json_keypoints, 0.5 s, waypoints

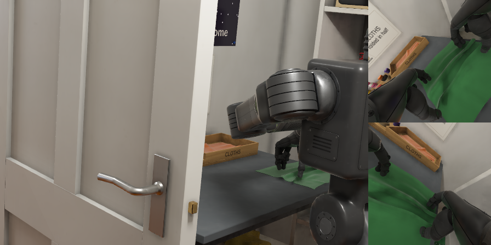R 515 -378 29, -2 0 -100, 98 19 -2, 54, tips 15 12 125, 24 81 125, 6 81 125, -10 40 66, -21 39 60. L 464 -200 35, -2 0 -100, -100 2 2, 78, tips 15 0 124, 24 -93 125, 6 -93 125, -10 -40 66, -21 -39 60. Base. Camera -929 1049 537, 84 -50 -20, -50 -86 8
{"right": {"points": [517.6, -377.6, 149.1, 479.1, -384.6, 29.7, 551.9, -370.7, 28.4], "thumb": [15.1, 12.2, 124.5], "index": [24.2, 81.1, 125.3], "middle": [6.3, 81.5, 125.0], "ring": [-10.1, 40.3, 65.9], "little": [-21.3, 38.7, 59.8]}, "left": {"points": [465.8, -200.3, 154.9, 414.6, -199.2, 35.8, 512.7, -200.9, 34.0], "thumb": [14.9, -0.2, 124.3], "index": [23.8, -93.4, 125.5], "middle": [6.3, -93.1, 125.5], "ring": [-9.7, -40.1, 66.1], "little": [-21.3, -39.1, 59.9]}, "base": [0.0, 0.0, 0.000]}

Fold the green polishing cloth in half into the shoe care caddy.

{"right": {"points": [522.8, -376.3, 148.8, 500.3, -380.9, 29.0, 543.5, -372.6, 28.7], "thumb": [15.1, 25.2, 124.6], "index": [23.2, 65.5, 125.4], "middle": [6.3, 66.2, 125.0], "ring": [-10.1, 40.3, 66.1], "little": [-21.0, 38.8, 59.9]}, "left": {"points": [473.6, -198.3, 155.1, 441.9, -198.0, 35.6, 501.2, -199.1, 34.6], "thumb": [15.0, -21.0, 124.3], "index": [23.8, -71.9, 125.5], "middle": [6.3, -72.5, 125.6], "ring": [-9.8, -40.8, 65.3], "little": [-20.7, -38.6, 59.6]}, "base": [0.5, 0.1, 0.000]}
